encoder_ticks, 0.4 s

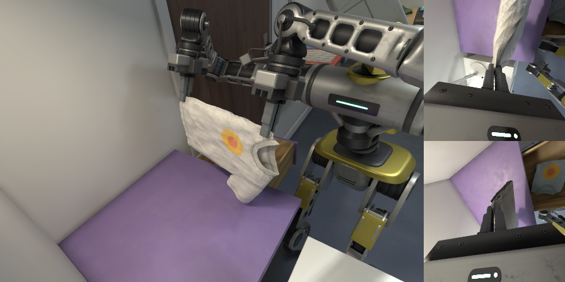R joints 87 78 -38 115 -83 115 -55, 361 -375 435, 40 1 -92, -92 -1 -40, 4. L joints 124 3 -79 95 101 -100 6, 355 -68 434, 40 0 -92, -92 -2 -40, 4. Torso joints 337. Base. Camera 683 194 719, -46 -67 -58, -75 64 -15
3039,2939,1611,3352,1102,3358,1423,4,3453,2076,1146,3134,3196,911,2116,4,337,0,0,2048

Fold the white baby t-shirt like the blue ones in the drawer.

3066,2942,1595,3354,1110,3361,1427,6,3477,2081,1135,3135,3211,922,2111,6,338,0,0,2048
